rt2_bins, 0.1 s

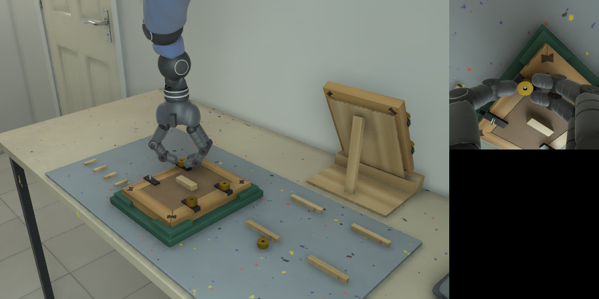R 778 -77 62, 1 0 -100, 58 -81 1, 21, tips 0 -23 158, 15 21 160, -15 21 160. Base. Camera 154 -921 614, 61 66 -44, 73 -68 -1

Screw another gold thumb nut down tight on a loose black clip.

0 128 128 128 127 128 165 219 128 128 128 128 128 128 128 128 128 128 128 128
